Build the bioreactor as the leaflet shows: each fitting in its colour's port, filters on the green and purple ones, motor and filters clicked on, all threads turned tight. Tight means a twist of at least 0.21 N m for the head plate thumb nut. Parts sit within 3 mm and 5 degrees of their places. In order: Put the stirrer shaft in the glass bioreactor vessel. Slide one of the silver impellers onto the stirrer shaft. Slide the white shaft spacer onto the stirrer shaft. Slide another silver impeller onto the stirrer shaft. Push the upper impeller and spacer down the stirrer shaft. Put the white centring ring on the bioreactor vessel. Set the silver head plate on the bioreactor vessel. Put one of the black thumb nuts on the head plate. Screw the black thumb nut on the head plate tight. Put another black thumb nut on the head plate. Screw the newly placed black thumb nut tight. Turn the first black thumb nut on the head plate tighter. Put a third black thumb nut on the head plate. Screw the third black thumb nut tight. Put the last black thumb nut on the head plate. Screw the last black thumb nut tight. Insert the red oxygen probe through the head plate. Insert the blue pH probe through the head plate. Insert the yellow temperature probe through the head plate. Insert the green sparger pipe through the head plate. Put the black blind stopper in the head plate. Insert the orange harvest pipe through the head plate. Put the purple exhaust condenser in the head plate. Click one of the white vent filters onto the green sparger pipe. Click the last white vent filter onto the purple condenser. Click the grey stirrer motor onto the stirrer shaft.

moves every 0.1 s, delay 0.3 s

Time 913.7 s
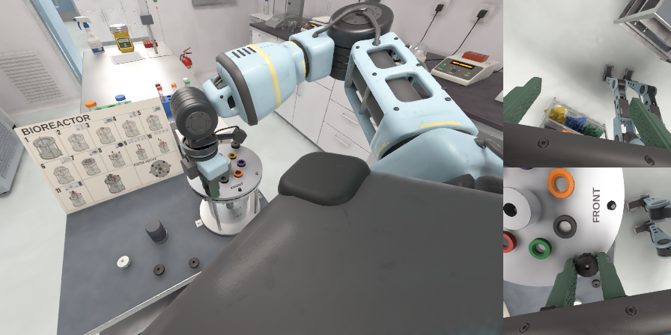C545 R478605329501600500565499424028e547530353 L392565189501600500565500576110e406543120 E451545

hold
hold
hold
R500493500
R500486501500499500500
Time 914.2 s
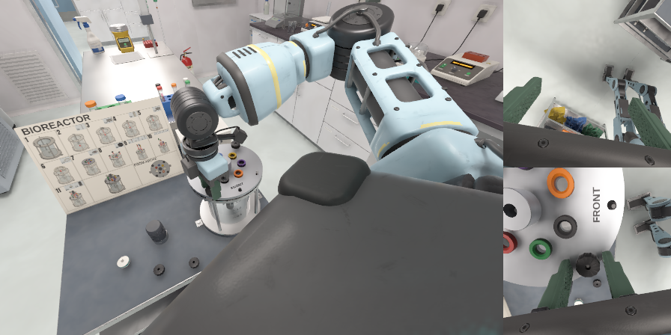C545 R478605329501600500564500423039e548530353 L392565189501600500565500576110e406543120 E451545

R501481505500491500500
R503480511500482500500
R504485515499475500500
R505491518500470500500e511500500
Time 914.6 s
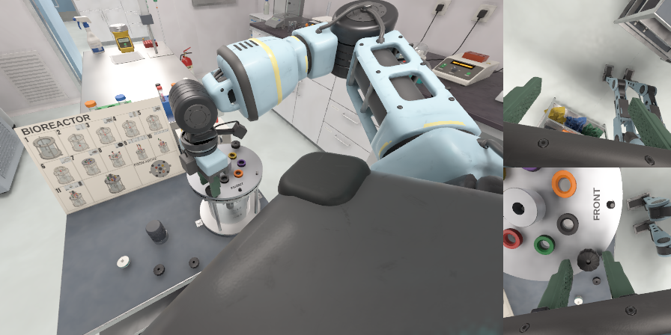C545 R478601329500600500566500425039e548529353 L392565189501600500565500576110e406543120 E451545

R506495519500468500500e509501499
R505497519500468500500
R506499519500467500500
R506500519500467499500
